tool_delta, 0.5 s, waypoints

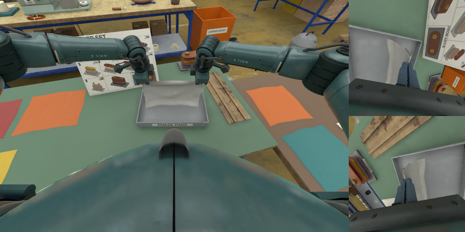R 110 420 492, 1 93 36, 1 36 -93, 2. L -128 420 493, 0 93 36, 0 -36 93, 2. Base. Head 0 55. Camera 1420, 0 82 57, 100 0 0

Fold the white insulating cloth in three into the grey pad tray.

R500477532502500500501 L500522532498500500501 B500500500 E501500
